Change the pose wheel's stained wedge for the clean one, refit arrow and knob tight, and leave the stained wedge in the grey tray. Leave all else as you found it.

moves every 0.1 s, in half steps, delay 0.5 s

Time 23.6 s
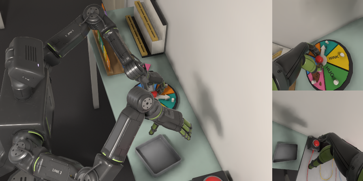C550 R539793452501600500600499506096t515488623i521606624m504606625r487607622l472604602e477791404 L534859551500600501410500456039t515480624i524426625m506426625r490460566l479461559e469790598

L502496502498574502500
L500496500498576500500e508558510
L500498500498580500500e520580502
L498500502498582500500e535580486
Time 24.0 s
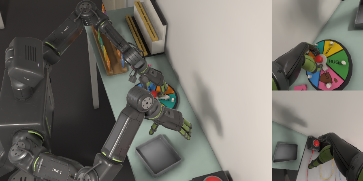C550 R539792452501600500600499506096t515488623i521606624m504606625r487607622l472604602e477791404 L534859551500600501403500525039t515480624i524426625m506426625r490460566l478461559e459795611

L498500500498590500500
L500498500500598498500t500497500i500503500m500503500
L498498500500604498500t501494500i499503500
L498496500500604500500t500498500i500502500m500502500
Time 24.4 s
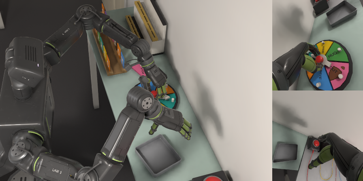C550 R539793452501600500600499506096t515488623i521606624m504606625r487607622l472604602e477791404 L534858551500600501432499573039t515480624i524426625m506426625r490460566l478461559e458805615

L498496498500572500500t501492499i499504499m500504499
L498496498500530500500t500500501i500501500m500501500
Lt501493498i500504499m500503499r500500499
Lt501486496i499507499m500506498r500500497l501500498
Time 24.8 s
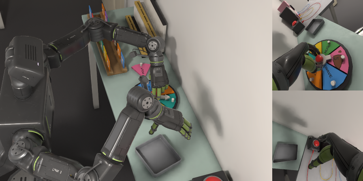C550 R539793452501600500600499506096t515488623i521606624m504606625r487607622l472604602e477791403 L534859552500600500494500600037t515479624i524428625m506428625r490460566l478461559e467817609

Lt502475492i499512497m500512496
L498498500502498500500t503470489i498515496m499515495r500500497l501499497
L498498500502464498500r500500497
Re501500504 L498498500502420498500i498515496m499515495r500500497l501500498e449496568
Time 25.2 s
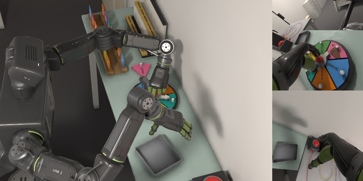C550 R539793452501600500600499506096t515488623i521606624m504606625r487607622l472604602e477791403 L534859552500600499536501593029t515475624i523431625m506431625r490460566l478461559e477818597

L498498500500398500500t502470488m500514495r500500497l500500498
L500500500500396500500i498515495r500500497l500500498e435482565
L500500500500402500500l500500498
L500500500500410500500e457464533
